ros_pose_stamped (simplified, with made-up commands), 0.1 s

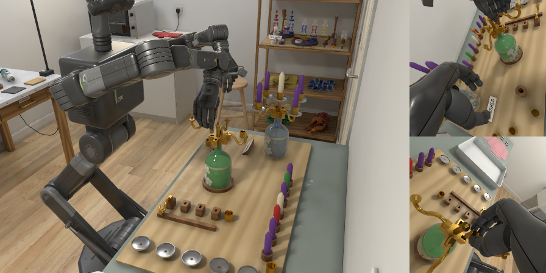R 424 -13 1020, -2 -1 -100, 6 -100 1, 5, tips 16 36 124, 21 58 126, 4 54 125, -12 53 122, -27 52 110. L 380 259 1056, 0 0 -100, -64 76 0, 47, tips 14 -16 124, 24 -78 125, 6 -77 125, -10 -40 66, -21 -39 60. Base. Camera 805 -1046 1571, -32 82 -48, 93 36 -2
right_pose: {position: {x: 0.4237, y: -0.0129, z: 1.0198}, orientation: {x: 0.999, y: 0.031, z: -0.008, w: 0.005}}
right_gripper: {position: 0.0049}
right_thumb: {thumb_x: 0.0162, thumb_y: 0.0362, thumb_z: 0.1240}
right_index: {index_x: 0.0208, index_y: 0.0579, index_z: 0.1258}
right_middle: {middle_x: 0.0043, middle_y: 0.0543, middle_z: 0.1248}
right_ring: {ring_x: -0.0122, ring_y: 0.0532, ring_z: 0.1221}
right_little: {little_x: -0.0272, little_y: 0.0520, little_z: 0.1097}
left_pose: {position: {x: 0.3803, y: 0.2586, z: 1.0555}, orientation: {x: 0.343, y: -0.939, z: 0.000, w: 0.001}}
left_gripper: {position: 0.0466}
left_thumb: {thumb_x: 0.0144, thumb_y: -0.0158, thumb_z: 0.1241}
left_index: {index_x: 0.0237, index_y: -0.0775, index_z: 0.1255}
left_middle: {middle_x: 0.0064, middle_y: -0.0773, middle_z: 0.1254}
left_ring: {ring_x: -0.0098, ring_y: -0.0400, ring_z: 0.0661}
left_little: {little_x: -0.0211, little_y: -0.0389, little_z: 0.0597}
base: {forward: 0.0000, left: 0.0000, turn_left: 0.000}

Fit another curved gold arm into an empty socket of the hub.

right_pose: {position: {x: 0.4253, y: -0.0113, z: 1.0194}, orientation: {x: 1.000, y: 0.023, z: -0.006, w: 0.001}}
right_gripper: {position: 0.0000}
right_thumb: {thumb_x: 0.0162, thumb_y: 0.0592, thumb_z: 0.1142}
right_index: {index_x: 0.0199, index_y: 0.0409, index_z: 0.1189}
right_middle: {middle_x: 0.0041, middle_y: 0.0496, middle_z: 0.1222}
right_ring: {ring_x: -0.0117, ring_y: 0.0491, ring_z: 0.1205}
right_little: {little_x: -0.0270, little_y: 0.0520, little_z: 0.1097}
left_pose: {position: {x: 0.3805, y: 0.2577, z: 1.0558}, orientation: {x: 0.343, y: -0.939, z: 0.000, w: 0.000}}
left_gripper: {position: 0.0464}
left_thumb: {thumb_x: 0.0145, thumb_y: -0.0159, thumb_z: 0.1241}
left_index: {index_x: 0.0240, index_y: -0.0780, index_z: 0.1254}
left_middle: {middle_x: 0.0059, middle_y: -0.0778, middle_z: 0.1254}
left_ring: {ring_x: -0.0100, ring_y: -0.0407, ring_z: 0.0656}
left_little: {little_x: -0.0209, little_y: -0.0389, little_z: 0.0597}
base: {forward: 0.0001, left: 0.0000, turn_left: 0.000}
